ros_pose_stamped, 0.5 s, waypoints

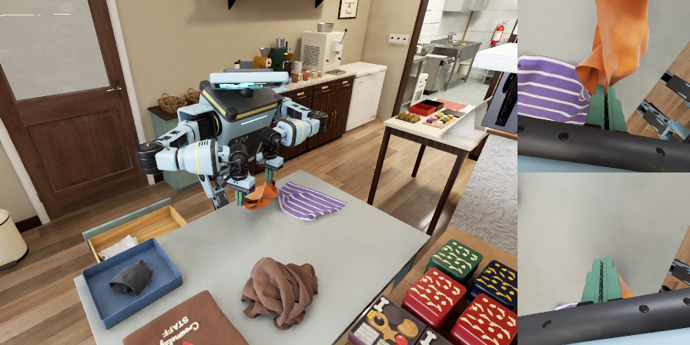R 422 -330 975, -1 0 -100, -95 -30 1, 2. L 377 -119 965, 0 0 -100, -99 -17 0, 2. Base. Camera 1114 -904 1649, -61 60 -51, 70 72 0
right_pose: {position: {x: 0.4218, y: -0.3298, z: 0.9753}, orientation: {x: 0.807, y: -0.591, z: -0.005, w: 0.001}}
right_gripper: {position: 0.0017}
left_pose: {position: {x: 0.3772, y: -0.1188, z: 0.9647}, orientation: {x: -0.765, y: 0.644, z: 0.002, w: 0.001}}
left_gripper: {position: 0.0022}
base: {forward: 0.0000, left: 0.0000, turn_left: 0.000}

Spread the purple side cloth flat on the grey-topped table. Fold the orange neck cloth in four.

right_pose: {position: {x: 0.4222, y: -0.3227, z: 0.9613}, orientation: {x: 0.813, y: -0.582, z: -0.005, w: -0.002}}
right_gripper: {position: 0.0032}
left_pose: {position: {x: 0.3635, y: -0.1110, z: 0.9226}, orientation: {x: -0.758, y: 0.653, z: 0.002, w: -0.002}}
left_gripper: {position: 0.0015}
base: {forward: 0.0001, left: -0.0001, turn_left: 0.000}
